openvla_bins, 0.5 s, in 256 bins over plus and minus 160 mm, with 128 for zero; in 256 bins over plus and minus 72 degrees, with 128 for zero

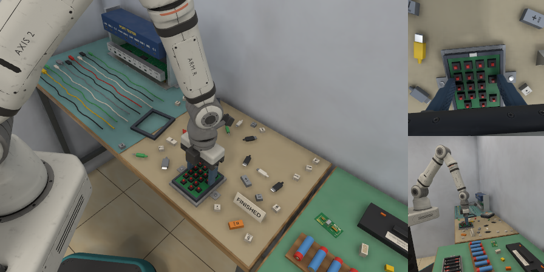R -8 101 791, -4 72 70, 73 49 -47, 68. Base. Camera 1479, 4 -72 -69

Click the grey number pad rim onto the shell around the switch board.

106 83 130 128 125 126 249 128 128 128
